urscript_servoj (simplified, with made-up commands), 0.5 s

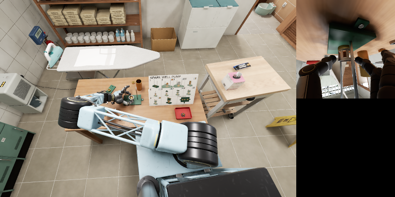R joints -70 85 -35 85 -6 47 49, 610 273 861, 24 -75 -62, 97 23 11, 56, tips 0 -41 176, 30 109 169, 0 39 178, -30 109 169. Torso joints 747. Base. Camera 6 194 1880, 49 -7 -87, -15 -99 0
servoj([-1.2183, 1.4824, -0.6150, 1.4820, -0.0979, 0.8249, 0.8615])
rq_move(161)
set_thumb([0.000, -0.041, 0.176])
set_index([0.030, 0.109, 0.169])
set_middle([0.000, 0.039, 0.178])
set_ring([-0.030, 0.109, 0.169])
set_torso([0.747])
set_base([0.000, 0.000, 0.0000])

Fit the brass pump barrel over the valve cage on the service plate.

servoj([-1.2340, 1.4326, -0.6177, 1.4203, -0.1022, 0.9352, 0.8435])
rq_move(143)
set_thumb([0.000, -0.045, 0.176])
set_index([0.030, 0.124, 0.158])
set_middle([0.000, 0.044, 0.178])
set_ring([-0.030, 0.124, 0.158])
set_base([0.000, 0.000, -0.0003])
